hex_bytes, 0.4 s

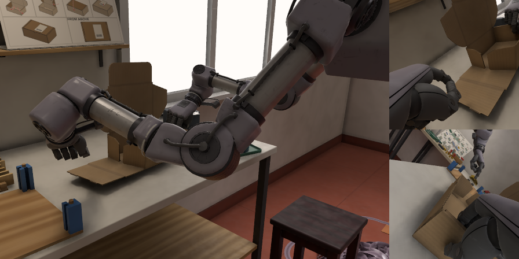R -51 426 1225, -26 96 -15, -49 -26 -83, 3, tips 15 38 124, 21 56 124, 5 56 124, -12 44 56, -28 40 51. L -271 372 837, 15 96 23, 39 15 -91, 0, tips 33 -78 94, 26 -110 121, 5 -40 64, -11 -37 58, -27 -36 54. Base. Camera 472, 1 31 95, 100 -3 0

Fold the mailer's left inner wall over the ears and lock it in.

8087ED7FB75C7FD7FCFFF8008008008008008008008008008008008008008008007AE95392B6D0A095C8FFF800800800800800800800800800800800800800800800800800800
